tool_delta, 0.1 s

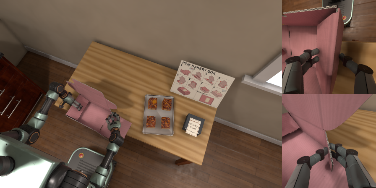R -195 1348 380, -22 53 82, 97 0 26, 0, tips 0 -8 144, 12 5 146, -12 6 146. L -460 1357 442, 28 93 -25, -85 36 38, 50, tips 0 34 146, 12 -33 146, -12 -33 146. Base. Camera 2208, 0 93 37, 100 -1 0

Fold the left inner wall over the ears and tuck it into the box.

R497500501500499500500t500518490i500485492m500484492 L499505513497500499499m500502500 B500500500
